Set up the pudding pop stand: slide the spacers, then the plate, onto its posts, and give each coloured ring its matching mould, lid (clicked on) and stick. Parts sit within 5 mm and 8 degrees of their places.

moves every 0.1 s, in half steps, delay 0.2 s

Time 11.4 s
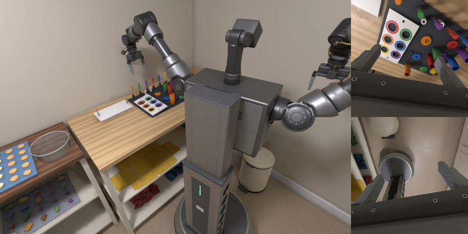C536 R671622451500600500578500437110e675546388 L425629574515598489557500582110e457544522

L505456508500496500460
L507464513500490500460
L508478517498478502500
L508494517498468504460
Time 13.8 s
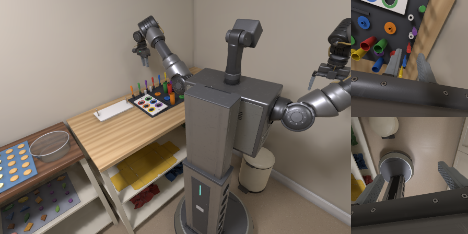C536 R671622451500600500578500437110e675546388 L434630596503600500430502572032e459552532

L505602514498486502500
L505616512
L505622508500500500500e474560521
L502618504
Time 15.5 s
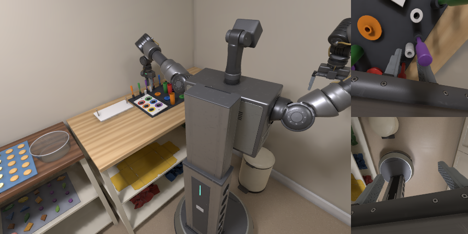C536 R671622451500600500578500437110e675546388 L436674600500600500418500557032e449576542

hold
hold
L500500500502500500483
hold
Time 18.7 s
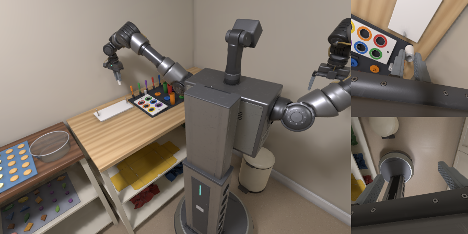C536 R671622451500600500578500437110e675546388 L390637556501600500418500557019e436553506

L411518412
L411518412
L411520412
L413524412
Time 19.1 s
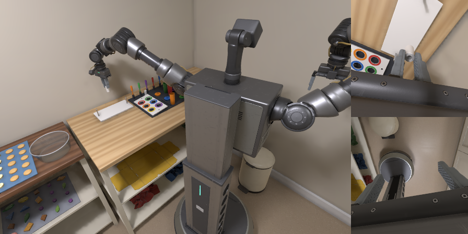C536 R671622451500600500578500437110e675546388 L371641536501600500418500557019e429559500

L420528420
L444536443
L469538469
L489526489
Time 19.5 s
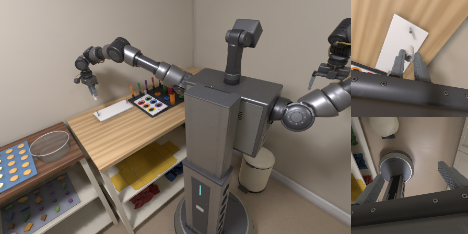C536 R671622451500600500578500437110e675546388 L354646520501600500418500557019e422569497

hold
hold
L500500500
hold
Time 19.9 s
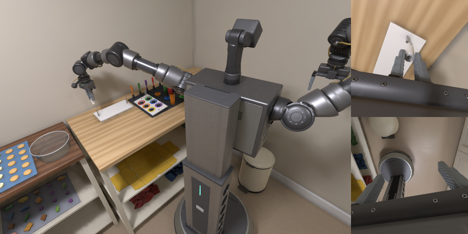C536 R671622451500600500578500437110e675546388 L351651518500600500418500557019e419574496

hold
L504514498
L506528495502500502500
L508536495
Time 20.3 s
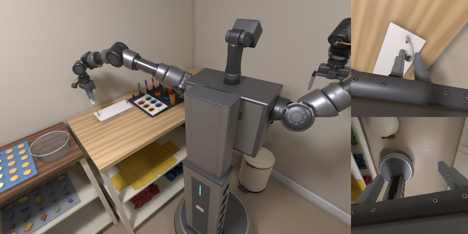C536 R671622451500600500578500437110e675546388 L351651518500600500418500557019e419574496

L506534495502500502500
L504522496
L502510498
hold
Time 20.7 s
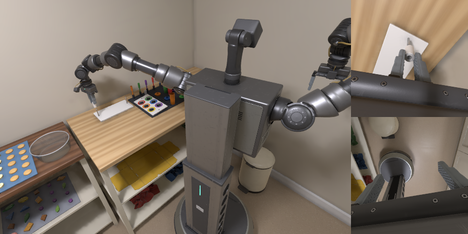C536 R671622451500600500578500437110e675546388 L352657517499600501418499557019e418575493

hold
L502504500
L502508500500500498500
L502514500
L500514500
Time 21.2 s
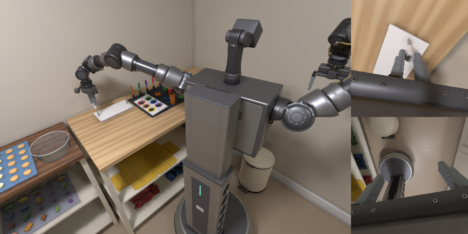C536 R671622451500600500578500437110e675546388 L353658516499600501418498557019e418575492

L500516500
L500514500
hold
hold
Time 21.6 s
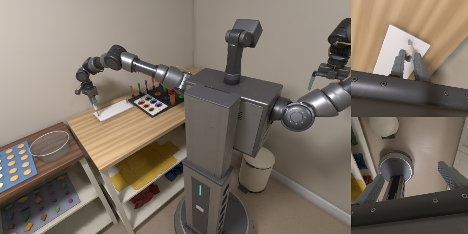C536 R671622451500600500578500437110e675546388 L353661516500600501418499557019e417577492

hold
L502518500
L502536500
L500552500
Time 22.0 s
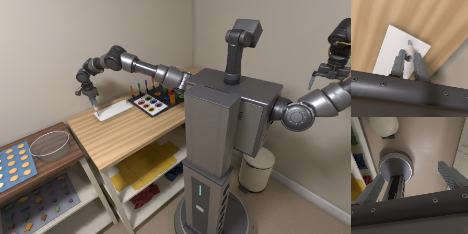C536 R671622451500600500578500437110e675546388 L353663516500600501418499557019e417577492

L500554500
L500546500
L500532500
L500516500
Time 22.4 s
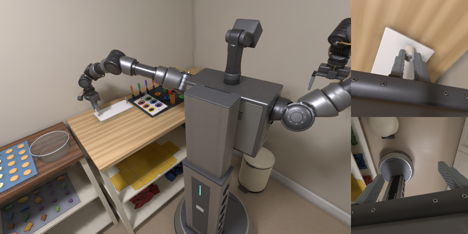C536 R671622451500600500578500437110e675546388 L353671516500600501418499557019e415582492

hold
hold
L500500498500500500519
hold
hold
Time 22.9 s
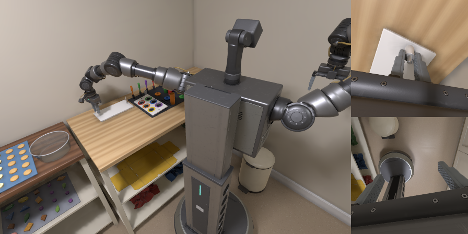C536 R671622451500600500578500437110e675546388 L353676517500600501418499557019e414585492

L500498500
L500496500
L500482500
L502460502
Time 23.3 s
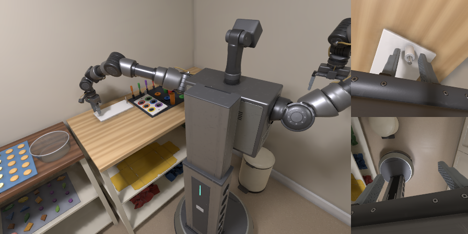C536 R671622451500600500578500437110e675546388 L353676516500600501418499557038e414585492

L507428505
L515404513500500500494
L529394525
L542398538500502500500
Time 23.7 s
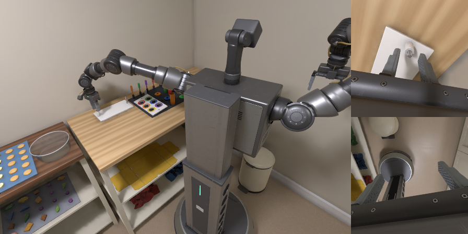C536 R671622451500600500578500437110e675546389 L353671517500600501418499557038e416580492

L553412551500508500500e544420516
L562424560500512498500
L573438569500514498500
L578450575500512498500
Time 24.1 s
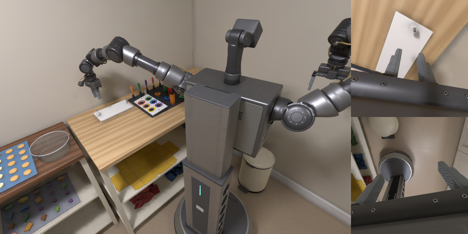C536 R671622451500600500578500437110e675546389 L361648524499600501419499558032e423565494

L580458576500512500500
L582464578500512498500
L582464578502512498500
L582466578502512498500
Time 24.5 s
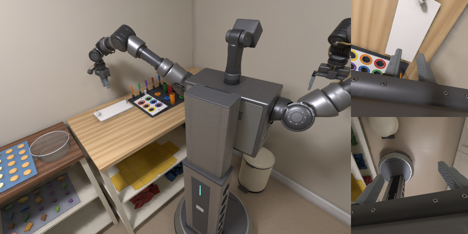C536 R671622451500600500578500437110e675546389 L376638538499600500424499565032e431554498

L582464578500510500500
L582466578500510500500
L584466578500512500500
L584466578500512498500
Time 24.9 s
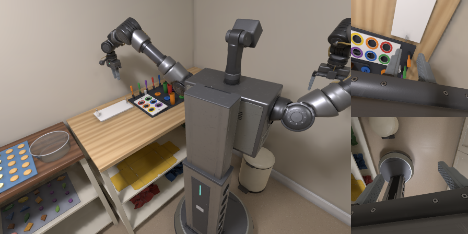C536 R671622451500600500578500437110e675546389 L392631553500600501430499571032e439548504

L582466578500512498500
L580466578500510498500
L573478571502510500500
L567496564502510500500
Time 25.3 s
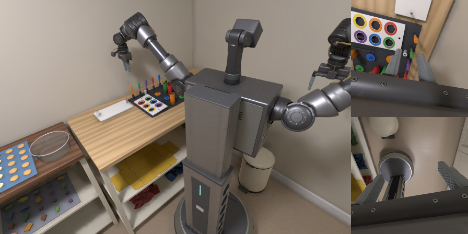C536 R671622451500600500578500437110e675546389 L409624568500600500435500576032e448544512

L553538549500508500500
L538578536500506498500
L525608526500504498500
L516616518e466548522
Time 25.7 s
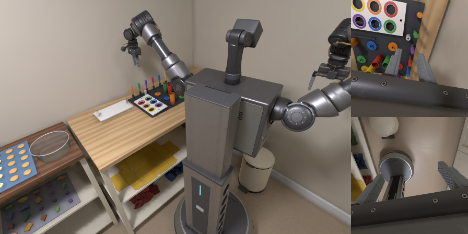C536 R671622451500600500578500437110e675546388 L422623581499600500441500580032e454544520

L509618511e466552522
L507618505e464558522
L506616503e466562522
L504610502
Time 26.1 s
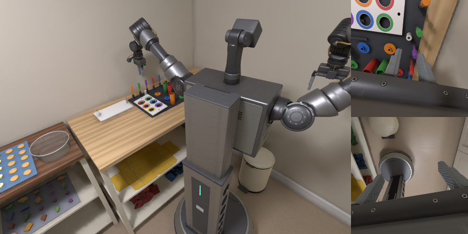C536 R671622451500600500578500437110e675546388 L426646585500600499442501581032e448554525

L500590500
L500560500
L500530500
hold
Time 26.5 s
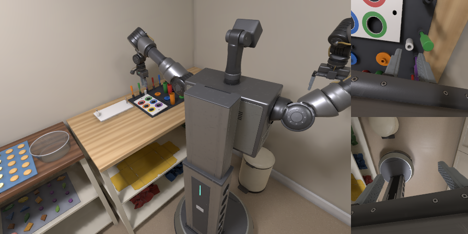C536 R671622451500600500578500437110e675546388 L427667586501600500442501581032e442566530

hold
hold
hold
L500510498
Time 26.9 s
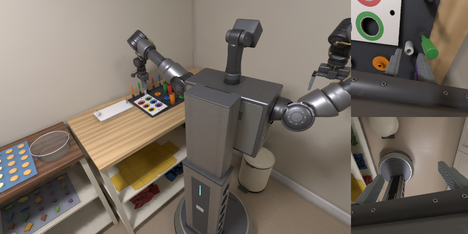C536 R671622451500600500578500437110e675546388 L427671586500600500442500581032e441568530

L500518498
L500526498
L500526500
L500522500
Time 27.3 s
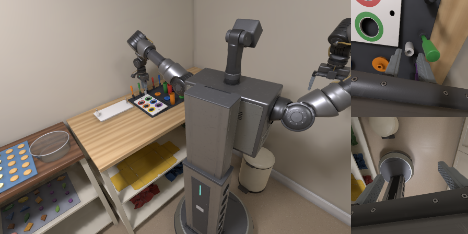C536 R671622451500600500578500437110e675546388 L427673585500600500442500581032e441569531

L500516500
hold
hold
hold
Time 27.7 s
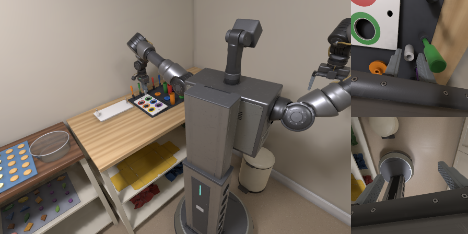C536 R671622451500600500578500437110e675546388 L427677585500600500442500581032e440572532

L500500500500500502483
hold
hold
hold
hold
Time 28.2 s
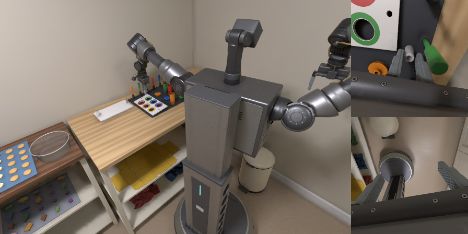C536 R671622451500600500578500437110e675546388 L427678585499600500442500581019e440573532

L500498500500500500494
L500488500
L500472500
L500444498
L500412498
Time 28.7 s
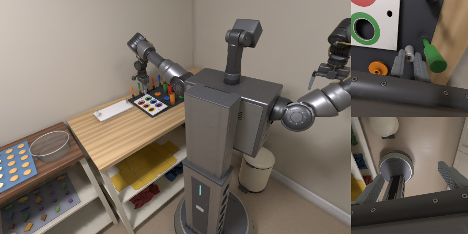C536 R671622451500600500578500437110e675546388 L427676585499600500442500581019e440572532

L500390496
L497380494
L491380489
L484382483e533434469
